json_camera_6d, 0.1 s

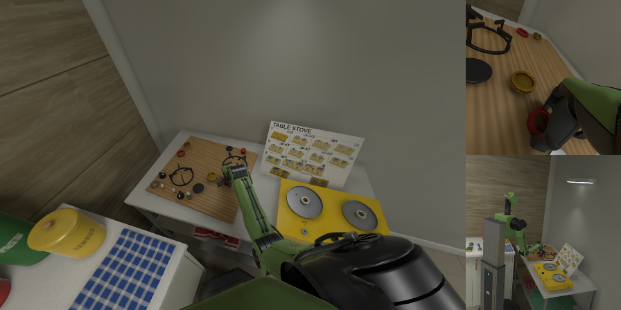R -30 137 829, 0 67 74, -36 -69 63, 32, tips 15 14 124, 15 78 126, 6 43 75, -10 40 66. Base. Head -18 48. Camera 1583, 0 -67 -74
{"arm": {"position": [-0.030, 0.137, 0.829], "rotation": [-0.933, 0.267, -0.240, -0.359, -0.692, 0.626], "gripper": 0.032, "thumb": [0.015, 0.014, 0.124], "index": [0.015, 0.078, 0.126], "middle": [0.006, 0.043, 0.075], "ring": [-0.010, 0.040, 0.066]}, "base": [0.000, 0.000, 0.000], "head": [-0.315, 0.838]}

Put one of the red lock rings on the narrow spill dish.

{"arm": {"position": [-0.030, 0.137, 0.829], "rotation": [-0.933, 0.267, -0.240, -0.359, -0.692, 0.626], "gripper": 0.016, "thumb": [0.016, 0.026, 0.123], "index": [0.016, 0.066, 0.124], "middle": [0.006, 0.043, 0.072], "ring": [-0.010, 0.040, 0.064]}, "base": [0.000, 0.000, 0.000], "head": [-0.315, 0.838]}
